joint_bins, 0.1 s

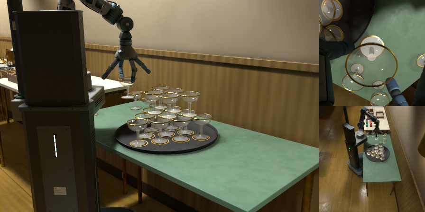R joints -39 105 8 122 -1 50 -103, 318 -183 936, 1 0 -100, 79 61 1, 84, tips 0 -52 157, 126 0 136, 0 50 158, -126 0 136. Torso joints 584. Base. Camera -1318 -444 1227, 96 6 -26, 6 -100 -2

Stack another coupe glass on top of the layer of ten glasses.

134 136 123 125 128 136 114 109 128 128 128 128 128 128 128 128 128 128 128 128 128 128 128 128
